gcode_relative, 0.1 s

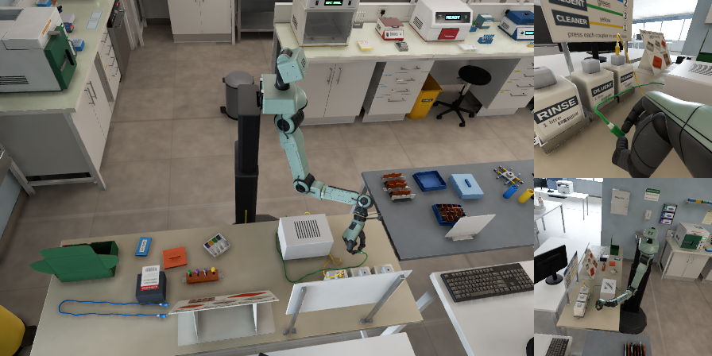R 440 -444 43, 26 -49 -83, -88 -48 1, 2, tips 23 41 128, 24 69 130, 8 54 76, -13 52 67. Base. Camera -166 -1271 1571, 9 65 -75, 100 -6 6

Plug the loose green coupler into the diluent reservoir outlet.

G91 G1 X0.8 Y3.2 Z-11.9 A1.0 B0.6 C0.7 S0.0
